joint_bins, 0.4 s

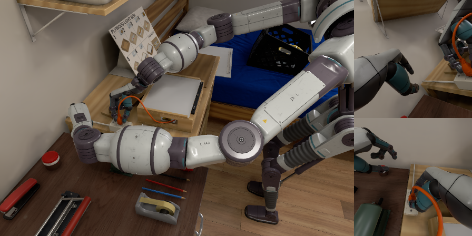R joints 94 -6 -88 60 40 -59 97, 819 362 63, -2 43 -90, 98 -18 -10, 7, tips 17 36 153, 26 72 155, 9 55 79. L joints 70 47 -40 50 140 -47 -91, 925 475 113, 53 -41 -74, -55 50 -67, 22, tips 21 -29 153, 22 -88 154, 9 -55 93. Torso joints 478. Base. Camera 379 1038 764, 20 -72 -66, -95 -30 4

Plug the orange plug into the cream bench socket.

127 125 127 121 128 127 124 0 128 128 128 128 128 128 128 128 128 129 128 128 127 128 127 128 47 128 128 128 128 128 128 128 128 128 128 128 128 128
